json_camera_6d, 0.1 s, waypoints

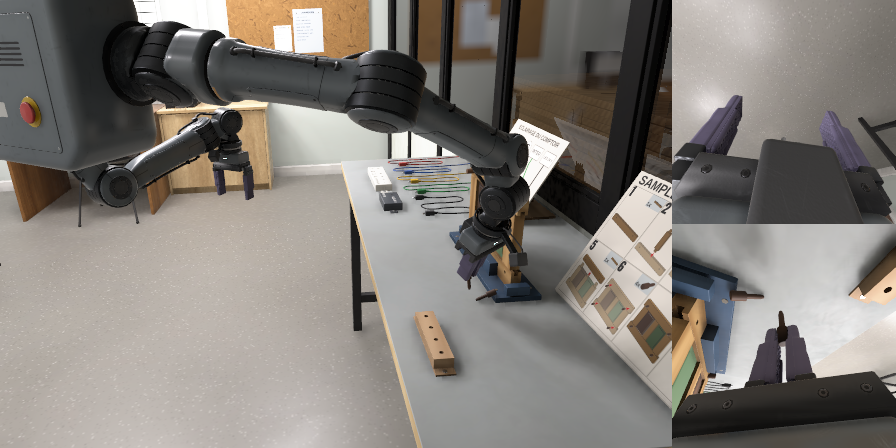R 271 95 1071, -13 70 71, -81 34 -48, 11. L -294 -92 1519, 4 93 37, 87 15 -47, 94. Base. Camera 578, -4 -93 -37
{"right": {"position": [0.271, 0.095, 1.071], "rotation": [0.575, 0.633, -0.518, -0.807, 0.338, -0.484], "gripper": 0.011}, "left": {"position": [-0.294, -0.092, 1.519], "rotation": [0.496, -0.338, 0.800, 0.868, 0.153, -0.473], "gripper": 0.094}, "base": [0.000, 0.000, 0.000]}

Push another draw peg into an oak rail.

{"right": {"position": [0.274, 0.084, 1.086], "rotation": [0.740, 0.410, -0.533, -0.651, 0.637, -0.414], "gripper": 0.001}, "left": {"position": [-0.294, -0.091, 1.519], "rotation": [0.495, -0.338, 0.800, 0.868, 0.154, -0.472], "gripper": 0.094}, "base": [0.000, 0.000, 0.001]}
